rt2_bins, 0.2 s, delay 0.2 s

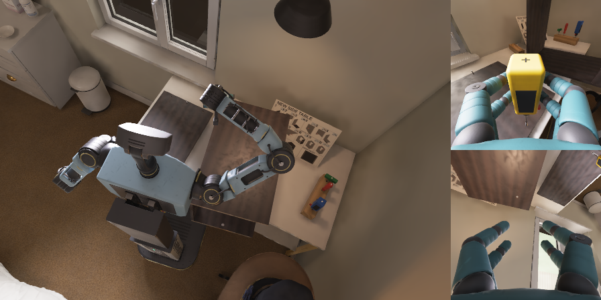R 403 -150 1459, 51 0 -86, -22 97 -13, 50, tips 19 -33 131, 19 33 131, -19 34 131, -19 -33 131. L 349 215 959, 49 -82 -28, -86 -51 -1, 34, tips 19 25 130, 19 -25 130, -19 -25 130, -19 26 131. Base. Camera -231 -279 2448, 41 4 -91, 29 -95 8

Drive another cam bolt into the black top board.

0 128 128 128 128 128 128 140 128 128 128 128 128 128 128 128 128 128 128 128 128 128 127 128 128 128 211 128 128 128 128 128 128 128 128 128 128 128 128 128 128 128
